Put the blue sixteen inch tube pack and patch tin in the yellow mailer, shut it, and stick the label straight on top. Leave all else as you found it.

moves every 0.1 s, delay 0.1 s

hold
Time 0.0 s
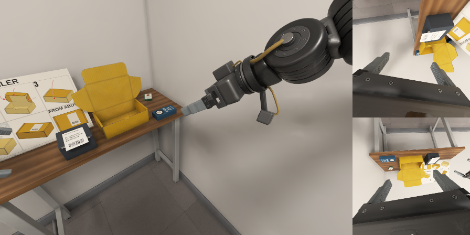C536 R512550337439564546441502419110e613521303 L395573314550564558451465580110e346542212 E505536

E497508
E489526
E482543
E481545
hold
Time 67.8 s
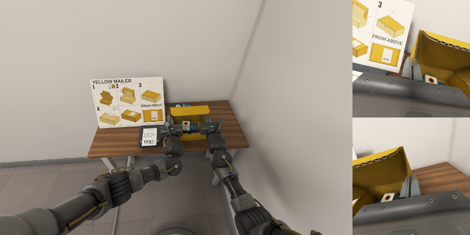C547 R542654397493512599600502507002e562644267 L490654393489511599599499511002e448630292 E500547

R501505496508498499500 L499506496507502502500
L499504498
hold
hold
hold
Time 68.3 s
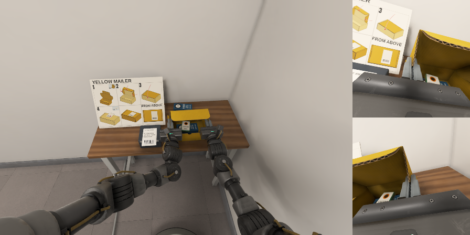C547 R542656395491502600600500509002e564644266 L490656391492501600600500508002e451631289 E500547

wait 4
L500501499499500500511
hold
hold
L500501500
L500500500500500499503
L500500500
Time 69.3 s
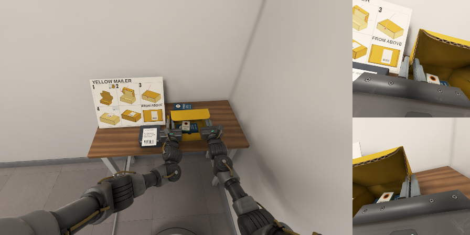C547 R542656396491502600600500509002e564644266 L490656391492502600600500508013e451631289 E500547

L500500496
L500499488
L502497476
L504496465499502501500e482510489
L507494463498505502500e474509491
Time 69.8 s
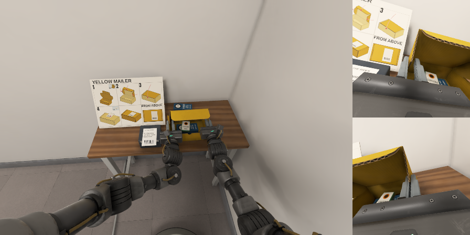C547 R542656395491502600600500509002e564644266 L490655386492502600600500508016e448633287 E500547

L511493466496510503500e467506495
L513490473496514505500e463502500
L515489479495517506500e460497506
L515489483495518507500e460493510
L516488485495519507500e462489513
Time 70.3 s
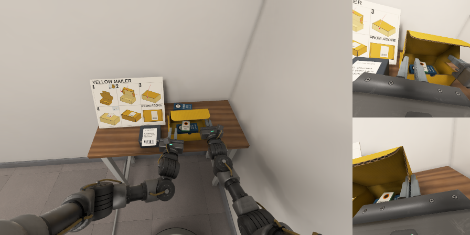C547 R542656396491502600600500509002e564644266 L496652371509509599599506490016e432635285 E500547

L516487486496519508504e463485515
L515486488496519509500
L514486489497519510507
L514486491497518510500
L513486494497518511504
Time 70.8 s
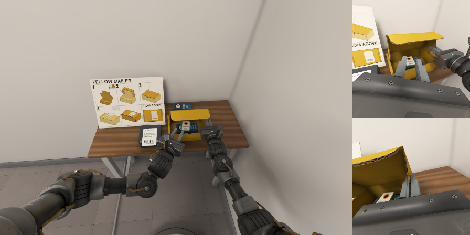C547 R542656396491502600600500509002e564644266 L504645364538519591590517459024e415628292 E500547

L513486496498518512500
L511485498499517513505
L510485500499516514500e484462529
L509486504499515515505e489459530
L508487507499514516500e494458530
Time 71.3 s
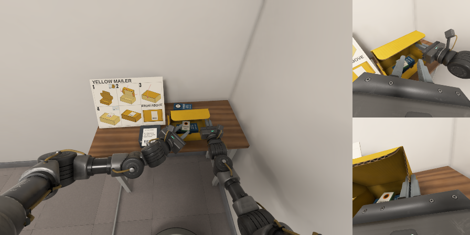C547 R542656396491502600600500509002e564644266 L510638362556532576569533435033e404614303 E500547

L507488509499513517504e501459528
L505489512499511518500e506459527
L504490515499510518500e513459527
L504492516499509519500
L502494519499507520503
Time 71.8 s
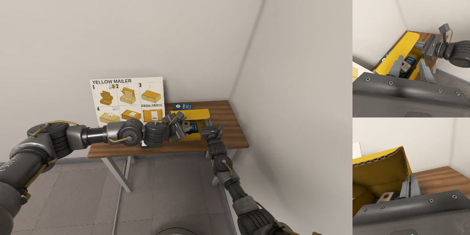C547 R542656396491502600600500509002e564644266 L513633367559549564543548423042e405594317 E500547

L501495521499505521500
L499498523499503521500
L498500523498502521500
L497501522498501520500
L498500519498500517500
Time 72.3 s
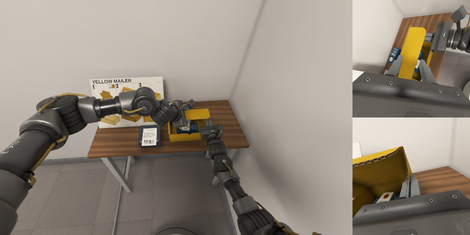C547 R542655395491502600600500509002e564644266 L513631377544569558518557420045e420577327 E500547

L498501514499499512500
L498501508499499507500
hold
hold
L500500500
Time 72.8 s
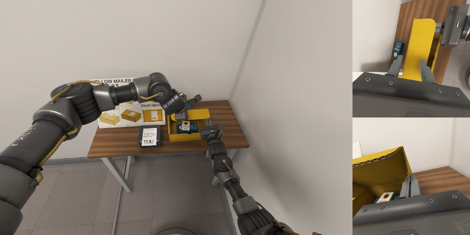C547 R542655395491502600600500509002e564644266 L512631384530577557507557418045e431570330 E500547

hold
hold
L501504503
L503508507
L505514511500500501500
L506518513
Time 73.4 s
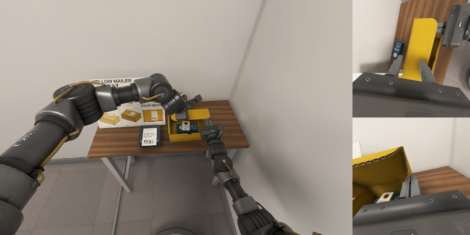C547 R542655396491502600600500509002e564644266 L513633385530577557507557418045e432571330 E500547

L507520513e514508498
L507520510e512507498
L506516506
R499500500500500500511 L505512503
L502507502
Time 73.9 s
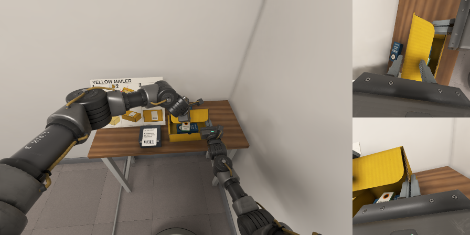C547 R542656396491502600600500509002e564644266 L516642390529577557507557418045e438575329 E500547

hold
hold
L500501500
hold
R501500500500500500503
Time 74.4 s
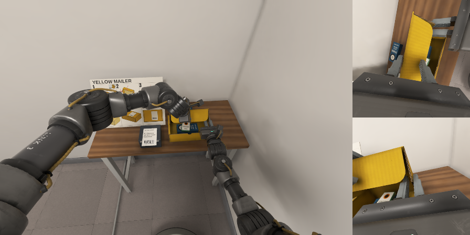C547 R542656396491502600600500509013e563644266 L516643390529577557507557418045e438576329 E500547

R501499495
R501499487
R503498474499500500500
R506496465498500499500
R509496467494499497500
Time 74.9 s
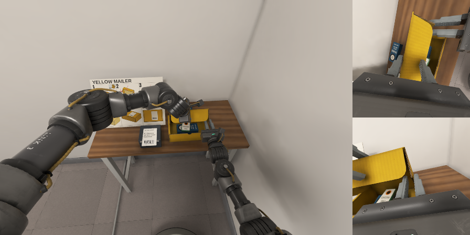C547 R543655388491503600600500509016e565646260 L516643390529577557507557418045e438576328 E500547

R512497475490499495513
R514500488485498493500
R515502498483496493523
R514504508482494493500
R512507513482493494506
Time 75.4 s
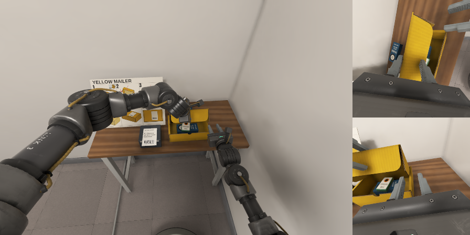C547 R549655380488525596599492514039e573647252 L516643390530577557507557418045e438576329 E500547

R508509517483491495500
R504511518484489496500
R501513517487490497500
R498514514490492498500
R495514511494495499500
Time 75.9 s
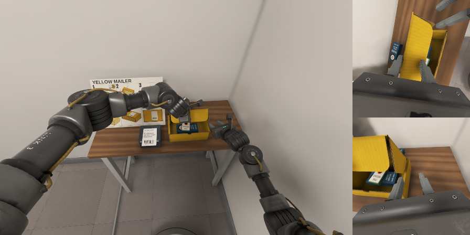C547 R552660388478550584595490531040e584642267 L516643390529577557507557418045e438576329 E500547

R495512509
R495511505
R497508503
R499506501
hold
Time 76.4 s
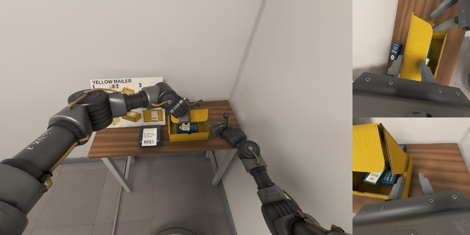C547 R550664392475552582594491534040e584640273 L516643390530577557507557418045e438576329 E500547

hold
hold
L500503501
L500505500501500500494
L500507498502500500500
L500510496502500500492
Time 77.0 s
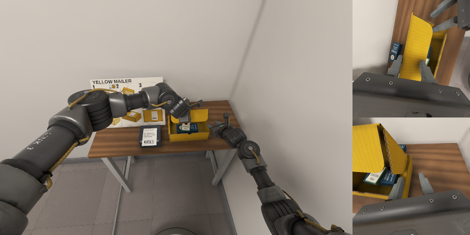C547 R550664392475552582594492534040e584640273 L516643390530577557507558419045e438576329 E500547

L501512495503500500500
L501514494503500501500
L501516494503500501500
L501520494503500501500
L501523494504500500500
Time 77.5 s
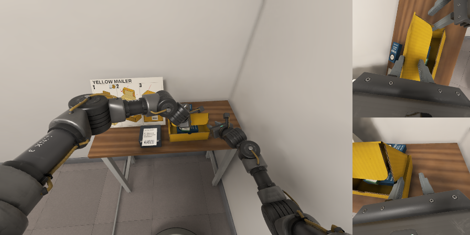C547 R550664392475552581594491534040e584640273 L517647388529573562507563422038e437580328 E500547

L500521496505500500500
L500519496504500500500
L500518496503500501500
R498506500499499499500 L500515496503500500500
L500512497
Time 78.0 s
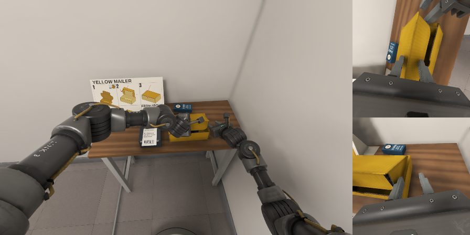C547 R551664392475552582594492534040e584640273 L517655384529569567506568427038e436586326 E500547

L499509498501500500500
L499507499
hold
hold
hold
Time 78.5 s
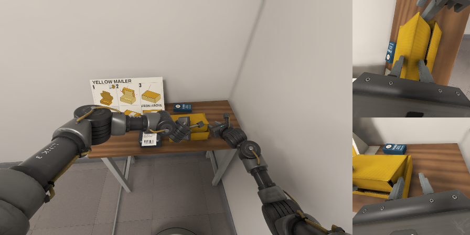C547 R550664392474552582593491535040e584640273 L517658383529567569506570429038e436588326 E500547

hold
R498505500
hold
L500501500
L499501499499500500500
